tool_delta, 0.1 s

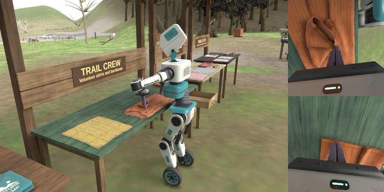R 183 819 2589, -17 98 11, 84 20 -50, 4. L -10 795 2100, 15 99 -8, 84 -17 -51, 2. Base. Camera 1654, -1 31 95, 100 2 0

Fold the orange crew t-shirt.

R500500500500500500502 L500501500499500500502 B500500500
